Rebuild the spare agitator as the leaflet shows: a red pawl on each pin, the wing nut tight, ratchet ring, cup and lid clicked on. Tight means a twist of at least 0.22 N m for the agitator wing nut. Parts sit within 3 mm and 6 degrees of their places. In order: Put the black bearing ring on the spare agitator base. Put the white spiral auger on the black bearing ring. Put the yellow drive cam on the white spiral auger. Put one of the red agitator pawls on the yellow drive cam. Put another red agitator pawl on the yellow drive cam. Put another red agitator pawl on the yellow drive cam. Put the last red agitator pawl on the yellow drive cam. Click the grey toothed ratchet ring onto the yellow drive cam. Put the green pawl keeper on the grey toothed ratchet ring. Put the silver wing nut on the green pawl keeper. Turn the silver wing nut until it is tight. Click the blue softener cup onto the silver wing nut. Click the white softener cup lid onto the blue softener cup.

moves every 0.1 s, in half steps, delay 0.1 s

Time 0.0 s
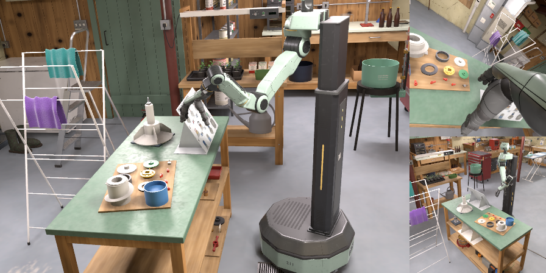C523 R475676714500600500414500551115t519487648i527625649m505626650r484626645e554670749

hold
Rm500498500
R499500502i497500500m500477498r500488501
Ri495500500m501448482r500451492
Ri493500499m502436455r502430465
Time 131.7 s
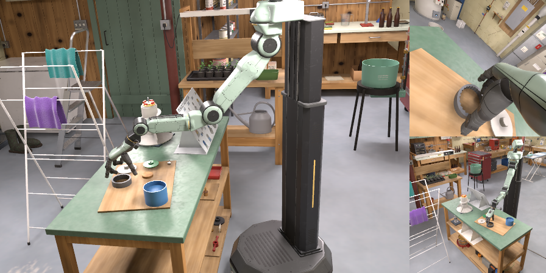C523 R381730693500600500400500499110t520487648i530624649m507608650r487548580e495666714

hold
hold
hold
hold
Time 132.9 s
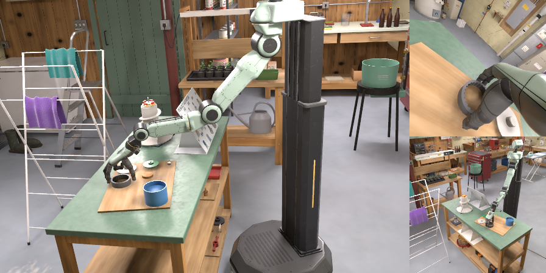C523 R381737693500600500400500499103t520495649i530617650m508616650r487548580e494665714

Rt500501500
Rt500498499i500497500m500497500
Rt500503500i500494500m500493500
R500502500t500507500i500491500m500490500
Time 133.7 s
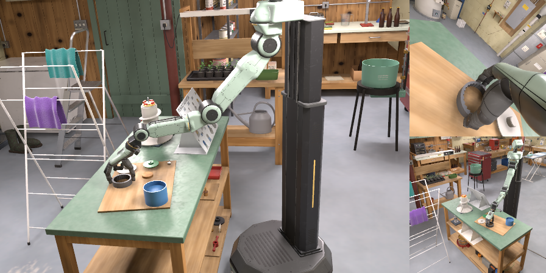C523 R381737693500600500400500499091t520500649i531610650m508609650r487549579e494665714

Rt502547496i499479500m499478497
Rt502545496i498479500r500500496
Rt503545495i498477499m500476496r500500497
Rr500500497
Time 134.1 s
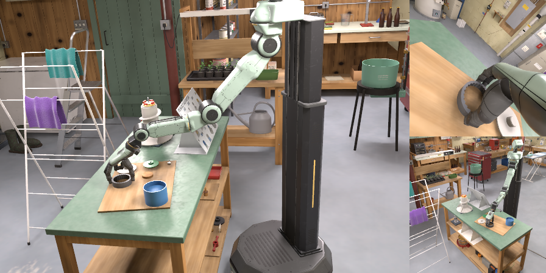C523 R381737693500600500400500499087t519503649i531609650m507609650r487549574e494665714

Rr500500497
hold
Rm500477497r500501497
hold
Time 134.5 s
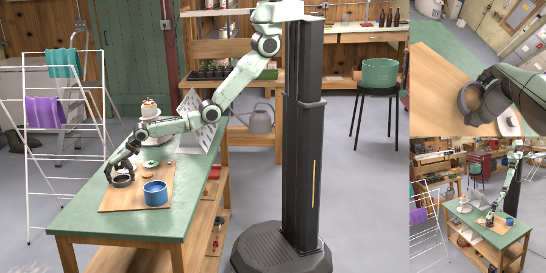C523 R381737693500600500400500499087t520503649i531609650m508609650r487549571e494665714

R500492500r500501497
R500476500
R498456506r499501498
R495436519500502500500
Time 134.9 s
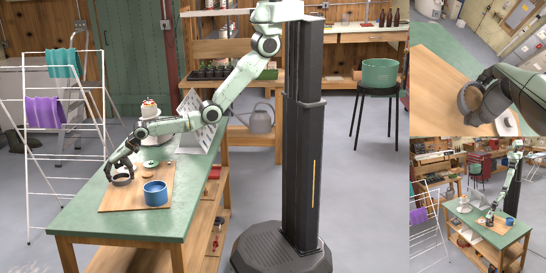C523 R380732694500600500400500499087t520503649i531609650m508609650r487550568e495666714

R488428542498506499500
R478432573498510499500
R475440596500514500500
R474446606500514500500
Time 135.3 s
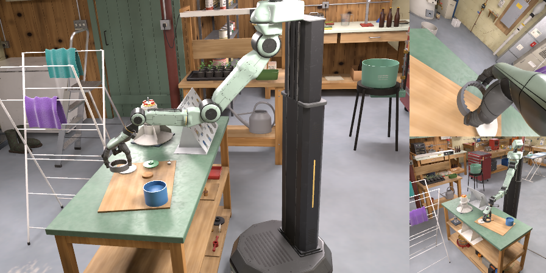C523 R377717708500600500400500506087t520503649i531608650m508609650r486551567e493665720

R480450608501514498500
R484448607501514498500
R490450606500514500500
R493448609500514500500
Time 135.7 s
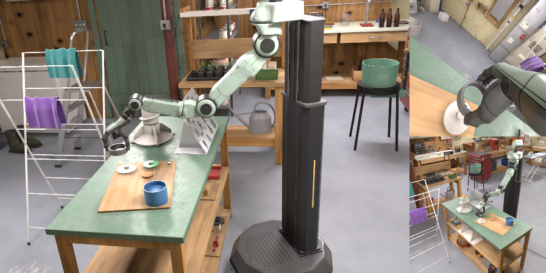C523 R373706732500600499401500517087t520503649i531608650m508609650r486551567e489661729

R498450610500514500500
R503450609500514500500
R506448609501514498500
R512450608501514498500
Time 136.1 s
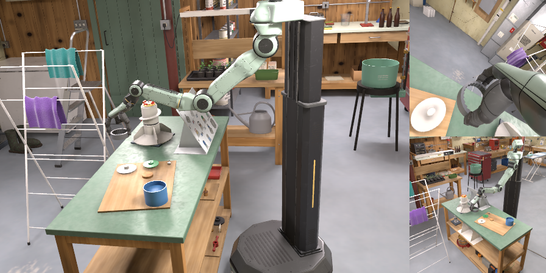C523 R374695756500600499404500527087t520503649i531608650m508609650r486551567e487657739

R516450606500514500500
R520450607500512500500
R526450607501512498500
R530450605501514498500
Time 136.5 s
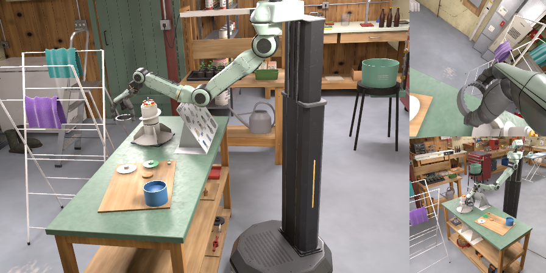C523 R378684780500600499407501537087t520503649i531608650m508609650r486551567e486654750

R531448604500514500500
R537448603500512500500
R542450600501512498500
R545452597503512500500
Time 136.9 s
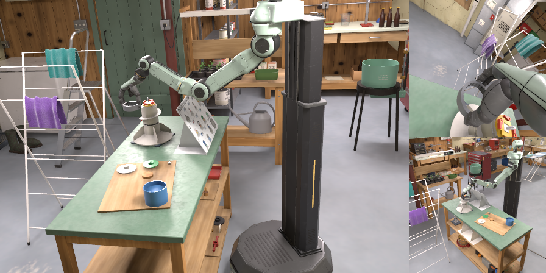C523 R387673803500600499411501546087t520503649i531608650m508609650r486551567e487650761

R544454591502512501500
R545456584500510500500
R544466575501510498500
R542484568501510498500
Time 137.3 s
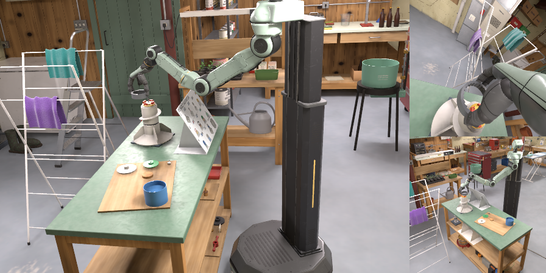C523 R397664822500600499415500553087t520503649i531608650m508609650r486551567e490647771

R535506555501508498500
R525530536
R515544520500502500500
R508544509
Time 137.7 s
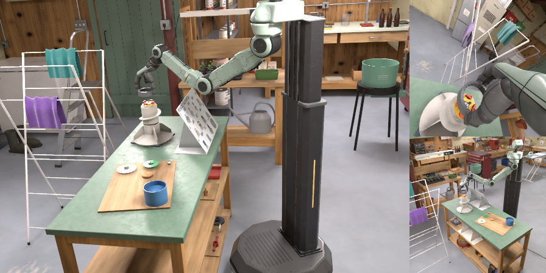C523 R403669831500600499417500556087t520503649i531608650m508609650r486551567e494649774

R504534501t501544495r500501500
R501524498
R501516498
hold
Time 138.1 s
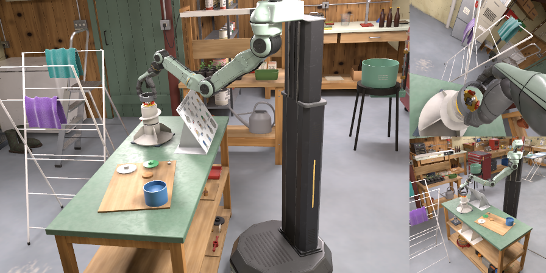C523 R403675831500600499417500556087t519503649i531608650m508609650r486552567e496652773

hold
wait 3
R498502499
R500506497501502498500
R500512497
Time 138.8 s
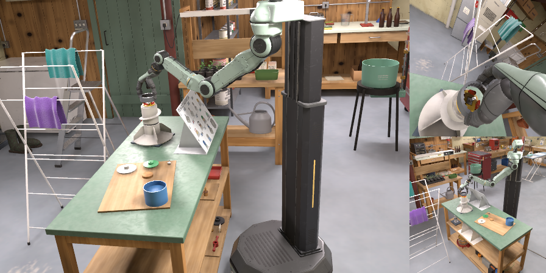C523 R403676831500600500417500556087t519503649i531608650m508609650r486552567e496652773

R500516497
R501520498
R501520498
R500518500
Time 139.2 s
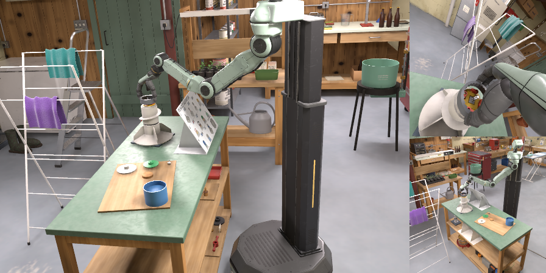C523 R403680831501600500418500557087t519503649i531608650m508609650r486552567e497654772

R500518500t503544495i497478499
R500516500
R500514500
R500512500
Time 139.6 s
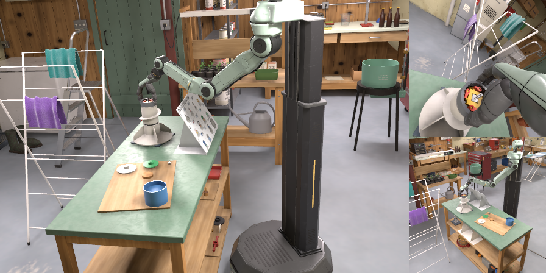C523 R403683831501600500418501557087t519503649i530608650m507609650r486552567e497655771

R501514498
R501520498
R500524500500500500500
R500528500
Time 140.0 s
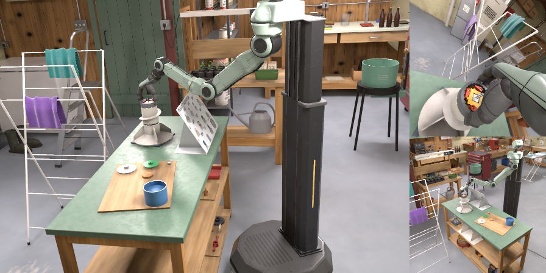C523 R403684831500600501418500557087t519502649i530608650m507608650r486552567e497655771

R501532498
R501536498t503546495i499479500m500478497
R502538501
hold
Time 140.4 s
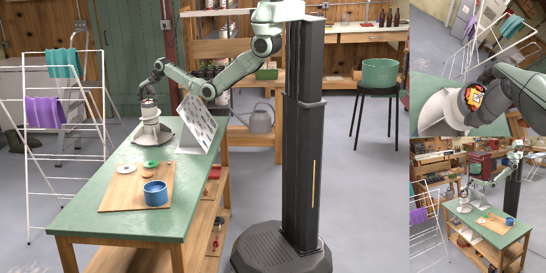C523 R403685831499600501418499557087t519502649i531608650m507608649r486552567e497655771

R501534498
R500526500
R500514500
R501506498
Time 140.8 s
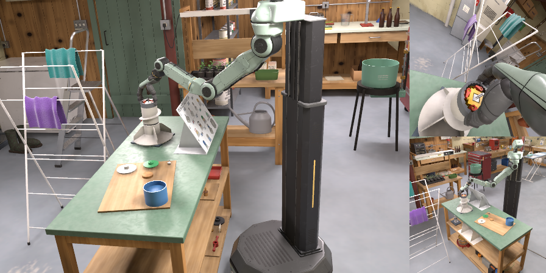C523 R403684831500600500418500557087t519502649i531608650m507608649r486552567e497655771

R501502498
R503500500
hold
R500500500
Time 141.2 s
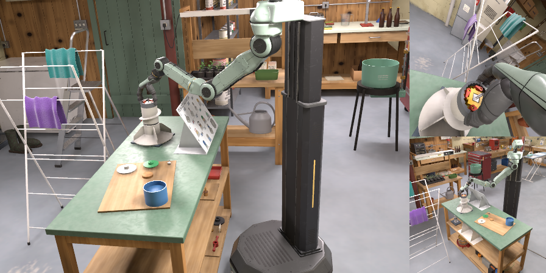C523 R403684831500600500418500557087t519502649i531608650m507608650r486552567e498655771

hold
Rt502535498i499484500m500483498
Rt500512501i500495501m500494500
Rt500499500i500501500m500501500
hold
Ri500501500m500501500
Rt500501500i500501500
Rt500498500i500503500m500503500
Rt500494500i500506500m500508500r500499503
